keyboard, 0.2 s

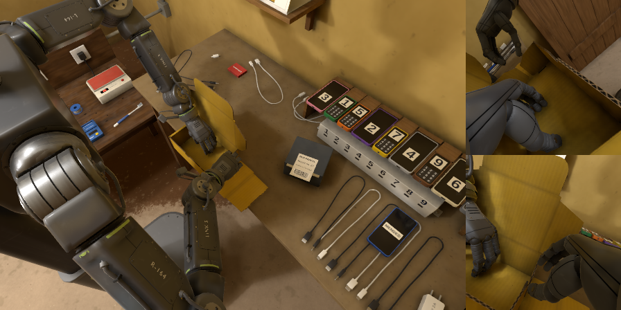R -91 739 447, -6 86 50, 69 -33 64, 29, tips 13 18 105, 18 60 105, 3 60 106, -11 61 102, -24 63 92. L -179 803 557, 1 100 0, -65 1 76, 46, tips 13 -10 105, 18 -69 106, 4 -69 105, -11 -69 102, -23 -71 92. Base. Camera 1668, -7 84 54, 100 9 0

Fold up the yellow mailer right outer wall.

R> d4 r5 s17 e7 j3 L> x1 index 0 1 -1
